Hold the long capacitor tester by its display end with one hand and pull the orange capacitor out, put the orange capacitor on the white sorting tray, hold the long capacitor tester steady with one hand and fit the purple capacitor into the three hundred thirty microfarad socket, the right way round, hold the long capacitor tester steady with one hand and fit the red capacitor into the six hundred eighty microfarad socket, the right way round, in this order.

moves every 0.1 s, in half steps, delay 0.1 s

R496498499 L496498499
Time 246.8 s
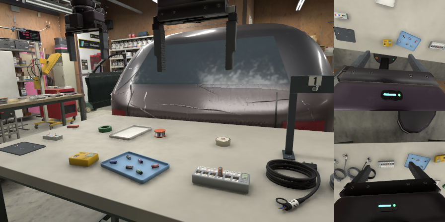C511 R512501344500600500407500538110e488407275 L441491415500600500593500463110e369403373

R496502499 L496502499
R499510499e503512506 L496512499e506516503
R499522499e502524504 L497524497e504530501
R499532499e502536504 L499534499e504540501
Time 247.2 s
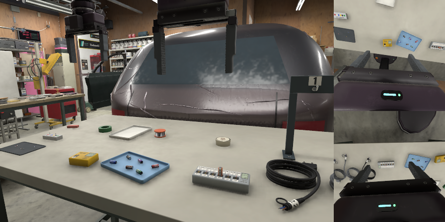C511 R512503344500600500407500538110e488409275 L441493415500600500593500463110e369404373

R496540499e504542504 L497540500e506544503
R496550499e509546505 L496550499e506546506
R496546499e506542506 L496546499e506544503
R499540499e503540506 L499540499e504544501
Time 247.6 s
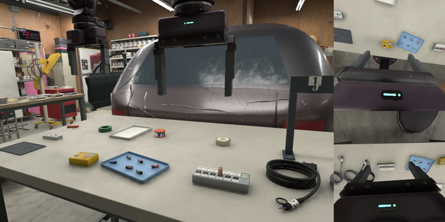C511 R512514344500600500407500538110e488417275 L441503415500600500593500463110e369412374

R497536497e502540504 L497536497e504544501
R497538497e502540504 L496538499e504544501
R496540499e503542506 L496540499e504544501
R497540500e503542506 L496542499e504544501
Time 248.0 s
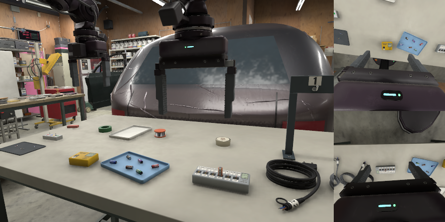C511 R512522344500600500407500538110e488426275 L441512415500600500593500463110e369421374

R499540499e503542506 L499542499e504544501
R499536499e502540504 L499536499e504544501
R496538499e502540504 L496538499e504544501
R496538499e502540504 L496538499e504544501
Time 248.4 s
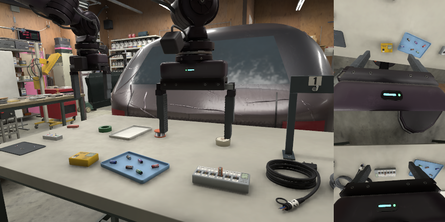C511 R512531344500600500407500538110e489435275 L441521415500600500593500463110e369431374

R497538497e502540504 L497538500e504544501
R499538499e503542506 L499538499e504544501
R497538500e503542506 L497540497e504544501
R497536500e502540504 L497538497e503544500
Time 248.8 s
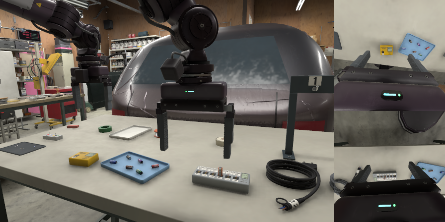C511 R512541344500600500407500538110e488444275 L441530415500600500593500463110e369440374

R497530497e497538503 L497530500e503542497
R497518497e496528502 L497518500e503532497
hold
hold
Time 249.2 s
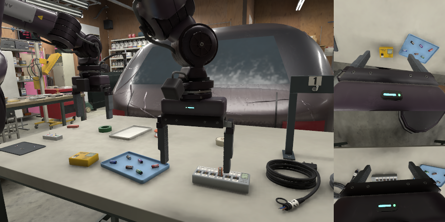C511 R512546344500600500407500538110e488452275 L441536415500600500593500463110e369448373

hold
hold
hold
R501500501501488501470e513512501 L499500499500488497460
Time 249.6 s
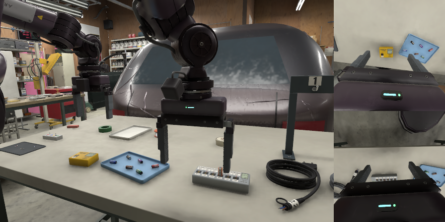C511 R512546344500600500407500538110e488452275 L441536415500600500593500463110e369448373

R504500504503470503500e525524497 L500502500498472496460
R510500507507448507500e532530495 L504502501496450493460
R516502510509428511500e524518504 L510502504494430489500
R519504510512416511500e510502515 L509504505493418487460
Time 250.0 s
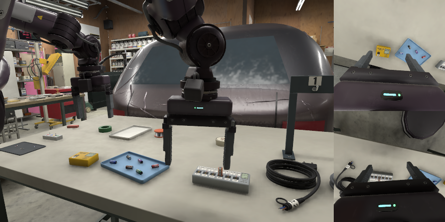C511 R514546346495600503401495509092e492457273 L442536415504600498599496490089e367449376

R517504511514412508500 L509504505490414487460
R517502511519410507500 L509502505486414489460
R520502511521410507500e516508518 L510502504484412490460
R521504509523410505500e517510519 L513504504484412490460
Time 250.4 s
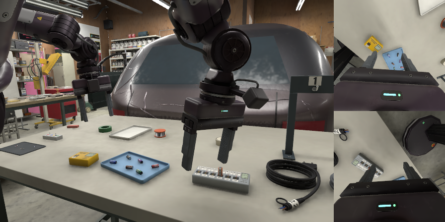C511 R518547348484598508418491444080e493456276 L444537417515599496584490554067e362453386

R520506511526410505500e510500527 L513504504481414490467
R520506511527412504500e505494532 L510502507479414491500
R519504510531414502500e505494532 L507502507476414491500
R517504511533414501500 L509502505473416491500
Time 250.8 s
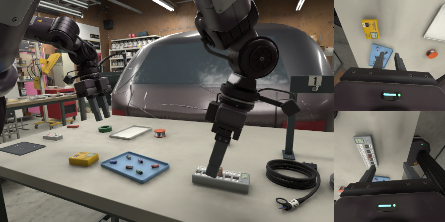C511 R523549351473595512471504404080e495457281 L448538419525597494532497595030e357460395

R520504511535414501500 L511502503472416492500
R520506511538416501500 L510504504469416492500
R520504511541418498500 L510504504467418494500
R520504511542418496500 L510502504465418494500
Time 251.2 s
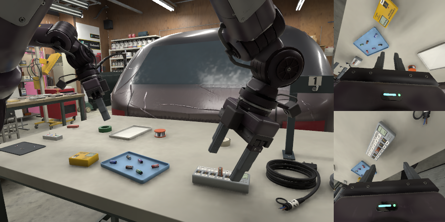C511 R528550354462591517534531411080e496456288 L450539420536593492470519593027e352468403

R520504511545420496500 L510500504462420494500
R520504511548422496500 L510502504460420495500
R520504511551422493500 L510502504457420495500
R520504508552424492500 L510502504455422495500
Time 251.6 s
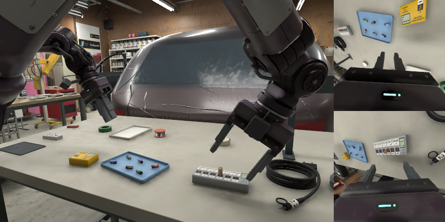C511 R533552357452585521576552461080e499459293 L453540421545589490425543550027e348478408

R519504510552426492500 L509502505453424497500
R520504511555428492500 L510502507452424498500
R520504511558430492500 L511502505450426497500e495538511
R520506511561430489500 L510502504448428497500
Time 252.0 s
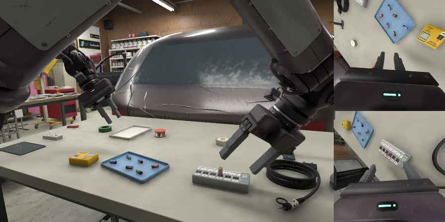C511 R538553359443578525582550530080e504465297 L456540423554583488416552484027e346488412

R520506511562432487500 L509500503446430498500
R519506510561438489500 L509502505443430498500
R517506508556444490500 L510502507443432498500
R511504505544460492500 L510502504443436498500
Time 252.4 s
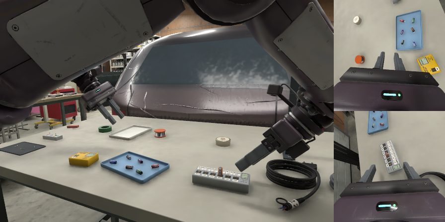C511 R543555362435570529555518581080e511477297 L458541424563577486443534425027e343497414

R506502503528476494500 L509500503446442501500
R499498501514488497500 L504498501459458499500
L500498500473474499500
R496498499 L499500499487486499500
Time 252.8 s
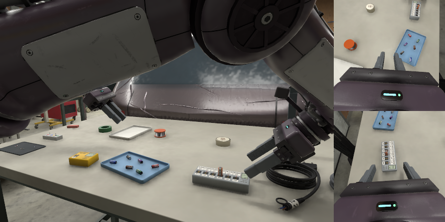C511 R545556363432567530541500591080e514485298 L461541425569571485476503403027e342506415

L499498499
hold
L497498500
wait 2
R494496497 L496498499
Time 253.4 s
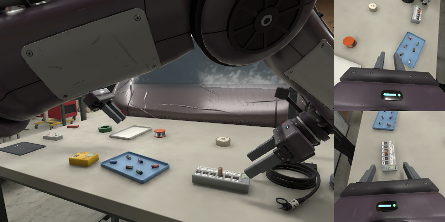C511 R545556363432567531541500591080e514486298 L461541426569570486480500402027e342507415

R491494497 L494498497
R491494497
hold
hold
